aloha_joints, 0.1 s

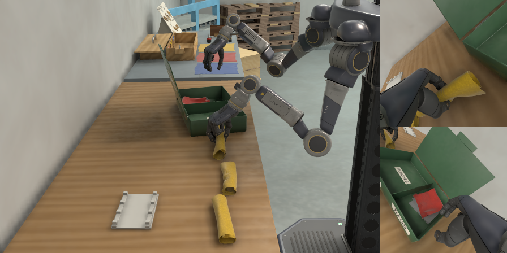R joints 52 56 -26 79 61 -101 -41, 532 -376 1003, 5 4 -100, 79 61 7, 39, tips 15 20 124, 23 74 125, 6 74 125, -10 40 66, -21 39 59. L joints 25 25 -39 105 2 -91 24, 514 176 881, 0 0 -100, -99 -13 0, 13, tips 13 -30 123, 23 -57 125, 8 -60 125, -10 -43 56, -22 -41 51. Torso joints 564. Base. Camera 521 1647 1542, 6 -92 -38, -100 -5 -4
[0.444, 0.444, -0.680, 1.834, 0.034, -1.582, 0.419, 0.14, 0.013, -0.030, 0.123, 0.023, -0.057, 0.125, 0.008, -0.060, 0.125, -0.010, -0.043, 0.056, -0.022, -0.041, 0.051, 0.902, 0.982, -0.455, 1.374, 1.069, -1.756, -0.722, 0.41, 0.015, 0.020, 0.124, 0.023, 0.074, 0.125, 0.006, 0.074, 0.125, -0.010, 0.040, 0.066, -0.021, 0.039, 0.059, 0.564, 0.000, 0.000, 0.000]

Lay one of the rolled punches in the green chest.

[0.445, 0.483, -0.688, 1.850, 0.056, -1.627, 0.433, 0.00, 0.018, -0.063, 0.110, 0.020, -0.040, 0.118, 0.006, -0.044, 0.117, -0.010, -0.043, 0.056, -0.021, -0.041, 0.051, 0.903, 0.979, -0.456, 1.376, 1.068, -1.754, -0.724, 0.41, 0.015, 0.020, 0.124, 0.023, 0.074, 0.125, 0.006, 0.074, 0.125, -0.010, 0.040, 0.066, -0.021, 0.039, 0.059, 0.565, 0.000, 0.000, 0.000]
